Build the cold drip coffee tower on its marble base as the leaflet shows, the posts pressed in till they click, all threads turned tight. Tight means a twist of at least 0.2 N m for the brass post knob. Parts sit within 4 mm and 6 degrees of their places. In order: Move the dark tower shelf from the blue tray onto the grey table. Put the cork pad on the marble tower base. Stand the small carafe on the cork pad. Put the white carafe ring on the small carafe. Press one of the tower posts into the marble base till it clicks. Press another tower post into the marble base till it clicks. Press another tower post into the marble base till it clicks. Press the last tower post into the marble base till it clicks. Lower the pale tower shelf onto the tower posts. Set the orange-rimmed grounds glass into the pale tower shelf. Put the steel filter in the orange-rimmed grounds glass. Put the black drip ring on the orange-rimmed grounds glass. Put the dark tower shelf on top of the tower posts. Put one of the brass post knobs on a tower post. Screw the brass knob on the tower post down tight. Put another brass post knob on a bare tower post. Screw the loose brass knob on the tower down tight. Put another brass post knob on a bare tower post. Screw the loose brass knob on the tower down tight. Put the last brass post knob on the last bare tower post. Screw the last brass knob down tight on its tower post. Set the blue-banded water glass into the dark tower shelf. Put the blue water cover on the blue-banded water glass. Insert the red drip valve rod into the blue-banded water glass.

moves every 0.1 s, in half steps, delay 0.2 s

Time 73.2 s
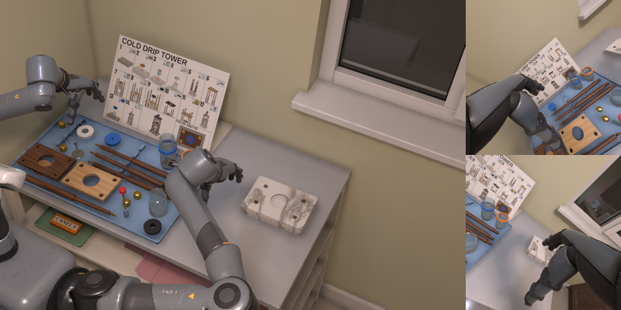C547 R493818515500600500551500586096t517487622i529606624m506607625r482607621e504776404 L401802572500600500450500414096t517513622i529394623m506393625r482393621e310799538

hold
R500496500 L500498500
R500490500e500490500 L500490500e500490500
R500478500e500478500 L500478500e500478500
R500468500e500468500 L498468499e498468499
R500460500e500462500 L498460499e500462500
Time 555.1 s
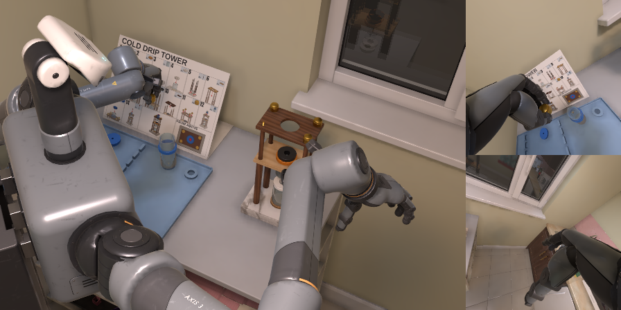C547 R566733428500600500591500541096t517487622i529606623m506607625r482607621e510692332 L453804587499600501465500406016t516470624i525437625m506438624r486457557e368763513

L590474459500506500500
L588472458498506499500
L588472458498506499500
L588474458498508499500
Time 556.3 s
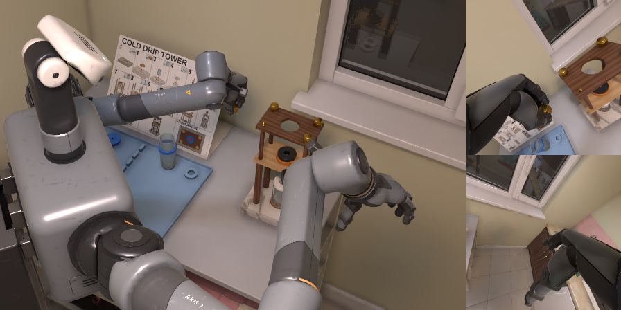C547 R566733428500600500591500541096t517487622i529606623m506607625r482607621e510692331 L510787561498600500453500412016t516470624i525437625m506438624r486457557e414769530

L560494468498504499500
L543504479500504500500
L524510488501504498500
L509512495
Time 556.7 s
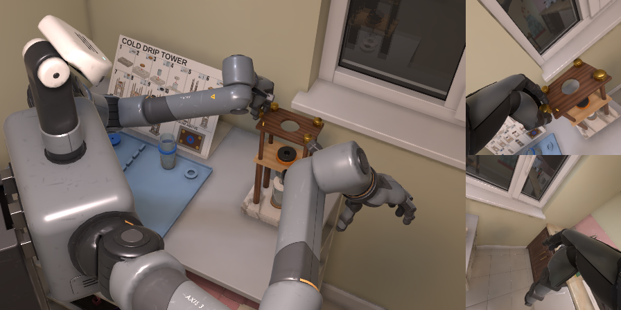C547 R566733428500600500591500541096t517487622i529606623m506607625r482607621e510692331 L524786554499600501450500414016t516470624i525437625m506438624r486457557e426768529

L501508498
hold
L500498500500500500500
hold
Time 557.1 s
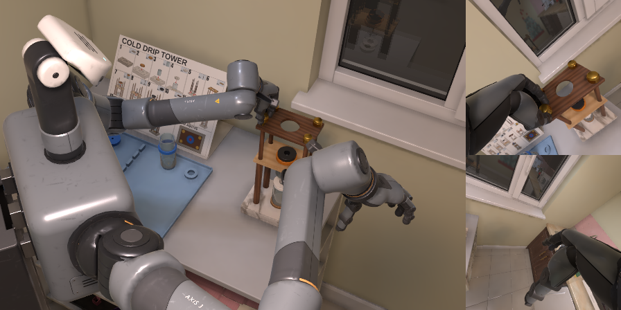C547 R566733428500600500591500541096t517487622i529606623m506607625r482607621e510692331 L525788554499600500449500414016t516470624i525437625m506438624r486457557e427769529

L500500500
L499506502
L500510504
hold
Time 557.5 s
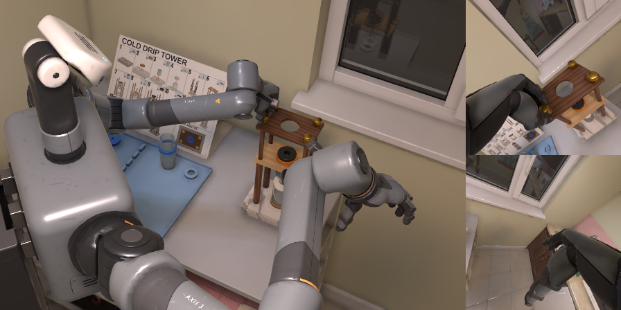C547 R566733428500600500591500541096t517487622i529606623m506607625r482607621e510692331 L525789554499600500449500414016t516470624i525437625m506438624r486457557e427769529

hold
hold
L498500499
L498502499
L500502500
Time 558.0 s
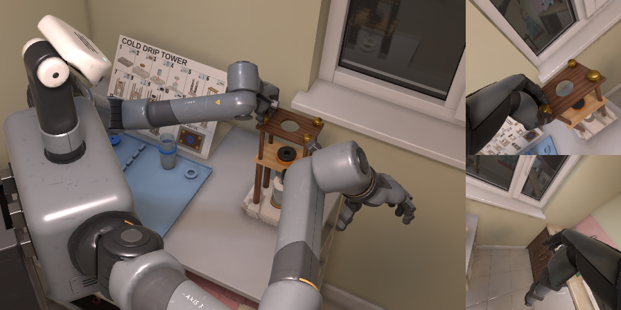C547 R566733428500600500591500541096t517487622i529606623m506607625r482607621e510692331 L525789554499600500449500414016t516470624i525437625m506438624r486457557e426769529

L500506500
L500508500
L500510500
L498512499
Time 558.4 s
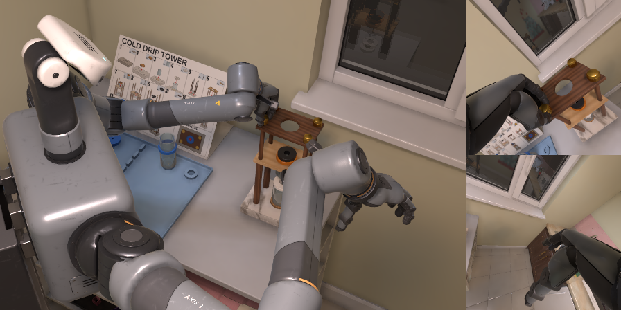C547 R566733428500600500591500541096t517487622i529606623m506607625r482607621e510692331 L525791554499600500449500414016t516470624i525437625m506438624r486457557e426769528

L498512499
L500508500
L500500500
hold
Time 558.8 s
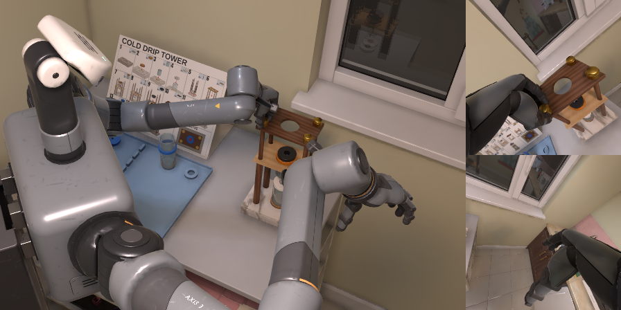C547 R566733428500600500591500541096t517487622i529606623m506607625r482607621e510692331 L525792554499600501449500414016t516470624i525437625m506438624r486457557e426770528

L500500500
hold
hold
hold
hold
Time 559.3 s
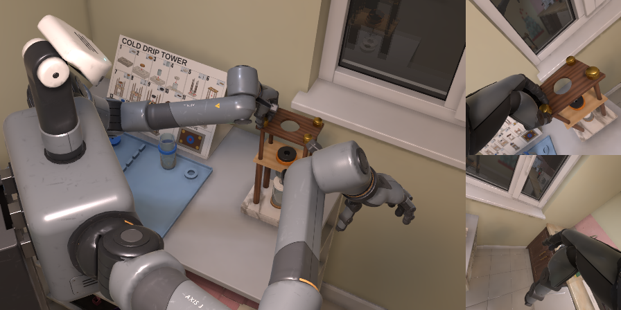C547 R566733428500600500591500541096t517487622i529606623m506607625r482607621e510692331 L525792554499600500449500414016t516470624i525437625m506438624r486457557e426770528

L497500501500510500500
L497500501501526498500
L497500501500556500500
L497500501500584500500
L497502501500598500500
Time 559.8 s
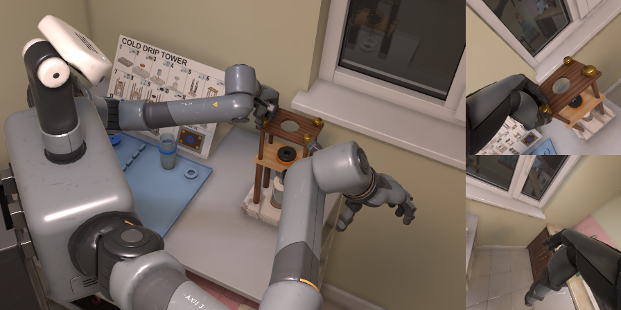C547 R566733428500600501591500541096t517487622i529606623m506607625r482607621e510692331 L525792554499600501432500427016t516470624i525437625m506438624r486457557e421768530

L497502501500600500500
L497502501500602500500
L500502500500602500500
L500502500499602502500
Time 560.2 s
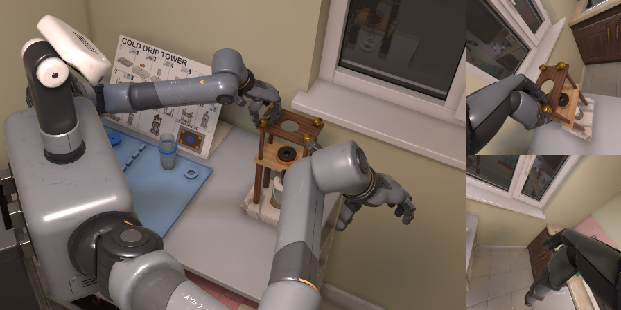C547 R566733428500600500591500541096t517487622i529606623m506607625r482607621e510692331 L525792554499600502400499493016t517470624i525436625m506438624r486457557e414759539

L500500500499602502500
L500502500498602499500
L502502501498602499500
L503500499499602502500
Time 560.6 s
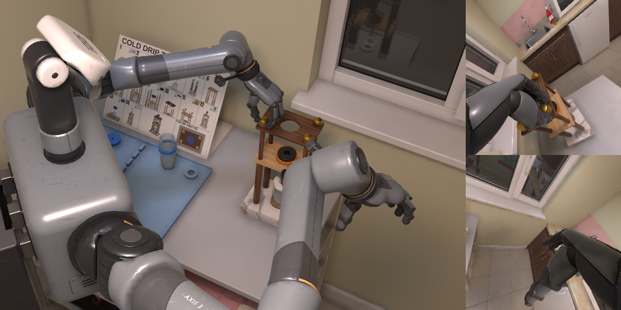C547 R566733428500600500591500541096t517487622i529606623m506607625r482607621e510692331 L525792555500600502423499564016t517470624i525436625m506438624r486457557e424750545

L503502499499602502500
L503502499500602500500
L503500499500600500500t501487496m500503499
L502500496501568503500
